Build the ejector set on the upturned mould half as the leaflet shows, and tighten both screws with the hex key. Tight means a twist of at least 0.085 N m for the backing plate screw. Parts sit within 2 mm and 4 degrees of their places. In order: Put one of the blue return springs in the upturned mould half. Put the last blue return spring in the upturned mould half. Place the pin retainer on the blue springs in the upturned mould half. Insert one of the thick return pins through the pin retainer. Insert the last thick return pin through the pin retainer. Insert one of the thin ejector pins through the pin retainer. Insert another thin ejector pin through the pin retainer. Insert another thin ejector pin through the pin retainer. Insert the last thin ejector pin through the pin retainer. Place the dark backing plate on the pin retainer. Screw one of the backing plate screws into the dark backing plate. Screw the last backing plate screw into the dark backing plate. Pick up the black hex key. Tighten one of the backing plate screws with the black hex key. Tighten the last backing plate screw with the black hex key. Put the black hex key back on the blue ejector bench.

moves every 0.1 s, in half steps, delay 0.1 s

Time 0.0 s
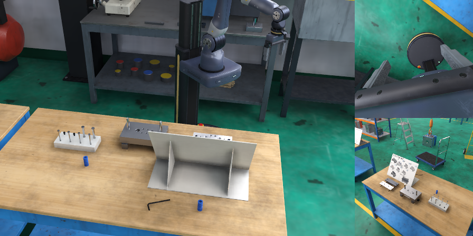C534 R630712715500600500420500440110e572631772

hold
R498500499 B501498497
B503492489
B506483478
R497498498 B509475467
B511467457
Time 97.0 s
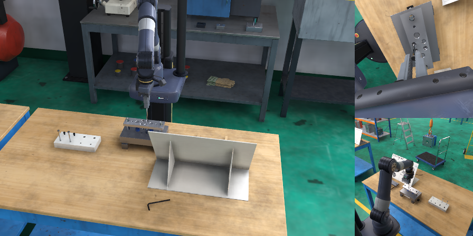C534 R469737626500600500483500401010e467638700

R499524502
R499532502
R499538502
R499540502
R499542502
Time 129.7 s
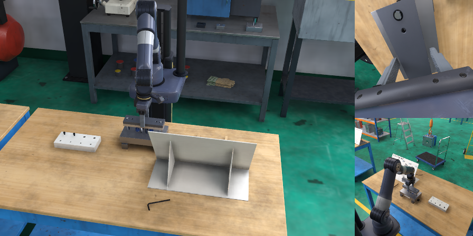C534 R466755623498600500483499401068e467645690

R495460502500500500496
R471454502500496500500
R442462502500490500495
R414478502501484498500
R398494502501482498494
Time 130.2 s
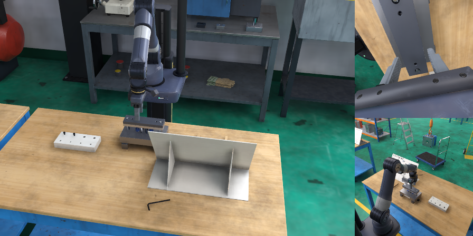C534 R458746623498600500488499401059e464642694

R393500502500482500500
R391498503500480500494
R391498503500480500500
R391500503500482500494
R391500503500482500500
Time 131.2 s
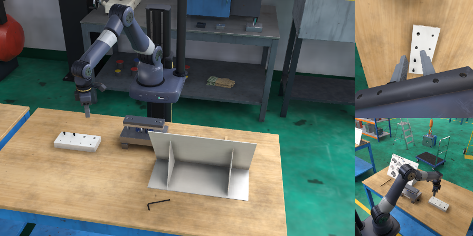C534 R395747623500600500527500404029e435652688

R428532501500488500500
R446546502499492502500
R465562501499494502500
R480568503
R492562502500498500500
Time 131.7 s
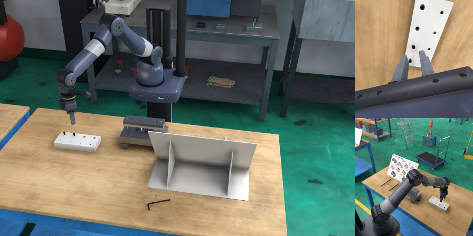C534 R381761623500600500534500406026e425662683

R499544502
R502524501
hold
hold
hold
hold
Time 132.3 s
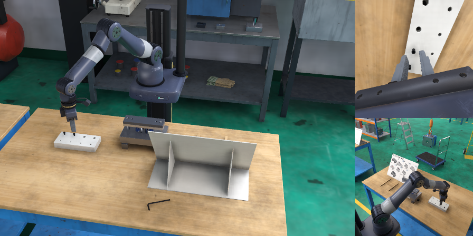C534 R381767623500600500534500406026e424665682

hold
R502498501
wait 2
R501498503
hold
R501506503
R501522503
R501532503
R501532503
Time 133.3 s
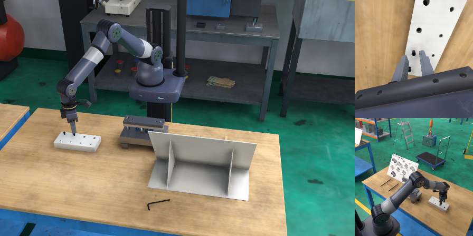C534 R381772623500600500534500406026e423667681

R501520503
R501508503
hold
hold
R502498501497500501474
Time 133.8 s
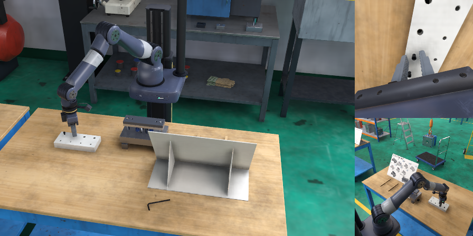C534 R381775623500600500534500406026e422668680

hold
R499498502500500500500
R499498502
hold
hold
hold
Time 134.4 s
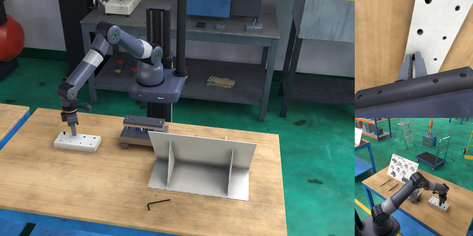C534 R381775623500600500534500406009e422668680

hold
R502480501
R502458501
R502432501
R501416503
R503406502
R511406501
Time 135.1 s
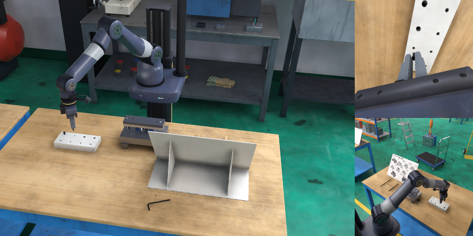C534 R381761623500600499534500406009e425662684

R527418501
R542434503
R560454504
R576468504500502500500
R589484504
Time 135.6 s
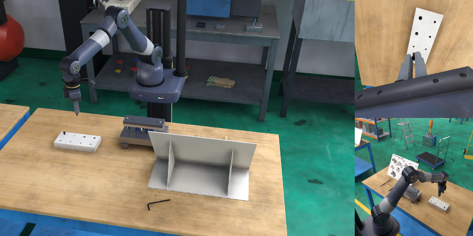C534 R393741624500600499534500406009e436650691

R598494505
R604498506501502498500
R601498504
R601498504
R605500504
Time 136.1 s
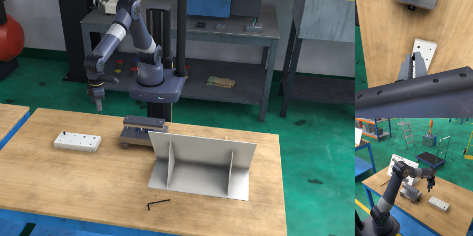C534 R420740625500600500533500405009e449643695

R607500505500502500500
R601498504
R592500504
R578506505
R549516502
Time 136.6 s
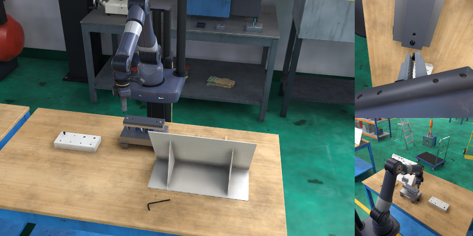C534 R448740625499600500532500405009e460640698

R521520500498502499500
R503514502
R499504502
hold
hold
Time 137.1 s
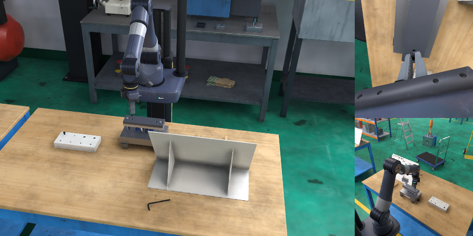C534 R452743625500600499531499405009e461640697

hold
hold
R499500502
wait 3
R499510502
R499520502
R499520502
R499514502
R499508502
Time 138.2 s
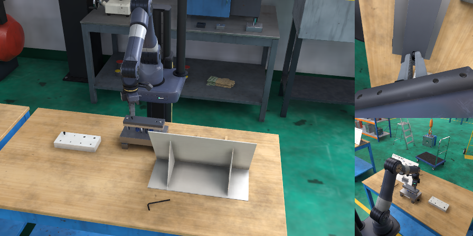C534 R452747625500600499531499405009e461641695

hold
hold
hold
R499504502
R499510502
R499512502
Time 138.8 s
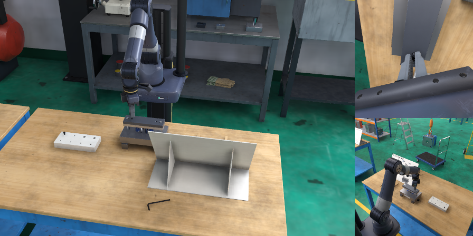C534 R452749625500600499531499405009e461642694

R499510502
R499506502
R499502502500508500500
R499500502500550500500
R499500502500594500500
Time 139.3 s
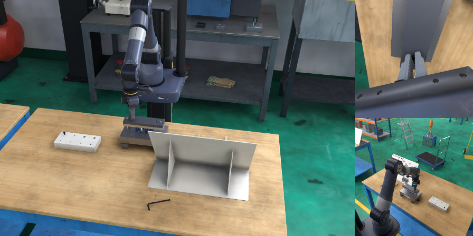C534 R452751625500600499524499403009e461642693

R499500502500614500500
R499500502500618500500
R498500503500616500500
R498500503501620498500
R498500503501618498500
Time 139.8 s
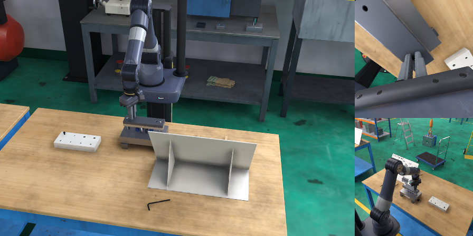C534 R452751625500600499434499425009e461642693

R498500503500620500500
R500500504500618500500
R500500504500618500500
R500500504501618498500
R501500503501620498500
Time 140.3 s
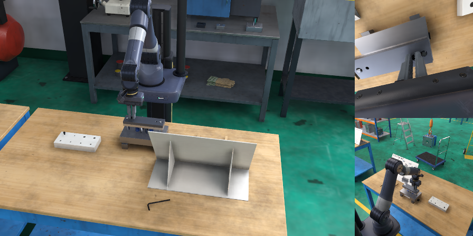C534 R452751625499600499404500527009e460642693

R501500503501618498500
R503500504500618500500
R503500504500618500500
R503500504500618500500
R503500502498618499500
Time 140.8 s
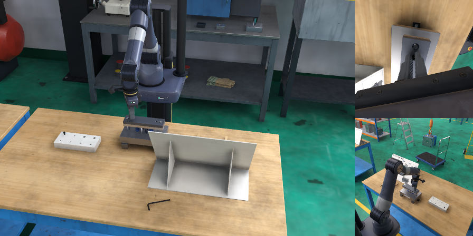C534 R451751625499600500483500599009e460642693

R502500501498618499500
R502500501499618497500
R502500501499618497500
R502500501500618500500
R503500499500608500500
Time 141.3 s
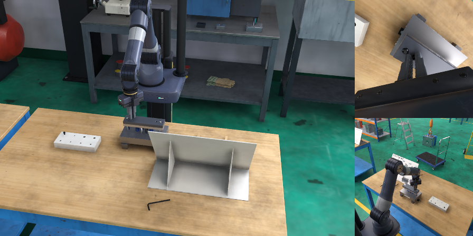C534 R452751626500600500588500548009e460642693

R503500499500566500500
R500500500498522499500
R500500500498504499500
hold
R500500500500500500515
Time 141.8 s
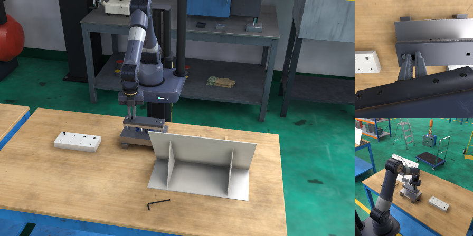C534 R452751626500600500600500508009e460642693

R500500500500500500506
hold
hold
R499498502500492500500
R499498502500450500500
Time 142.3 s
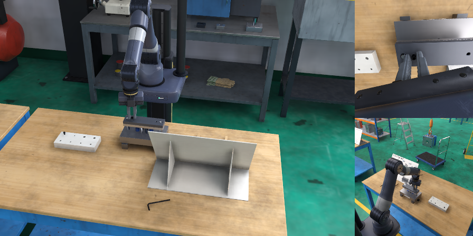C534 R452751625500600500600500508015e460643693

R500498500500408500500
R501500503500390500500
R501500503500386500500
R499498502500386500500
R499498502500384500500
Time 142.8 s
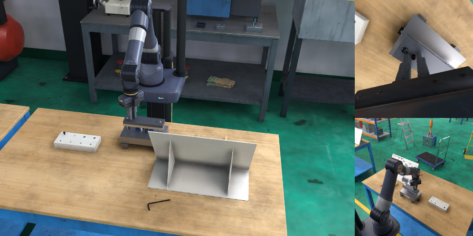C534 R452751625500600500555500584015e461643693

R499500502500386500500
R499500502501386498500
R499498502501384498500
R499498502500384500500
R499500502500386500500
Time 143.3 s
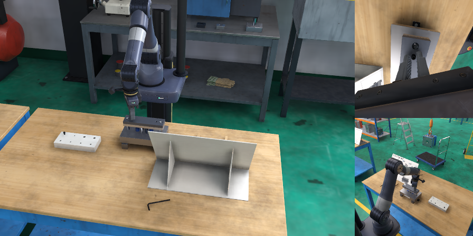C534 R452751625500600500451500587015e460643693

R500500500500384500500
R500498500500384500500
R499498502500384500500
R499498502500386500500
R499500502500388500500
